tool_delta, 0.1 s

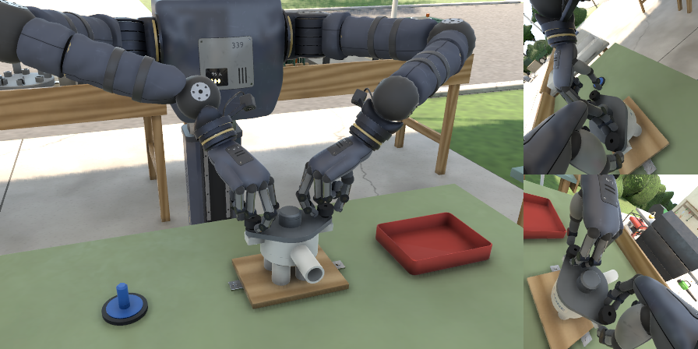R -17 423 736, -1 100 0, 75 1 -66, 33, tips 15 23 124, 24 71 126, 6 70 125, -10 40 66, -21 39 59. L 114 422 778, 0 100 1, 97 -1 22, 32, tips 15 -23 124, 24 -70 125, 7 -71 125, -10 -41 65, -22 -40 59. Base. Camera 558, 0 42 91, 100 0 0

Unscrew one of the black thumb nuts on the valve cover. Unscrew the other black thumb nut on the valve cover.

R500502500500501548501t500500500i500500500m500500500r500500500l500500500 L500500501500500548499t500500500i500501500m500500500r500501501l501500500 B500500500
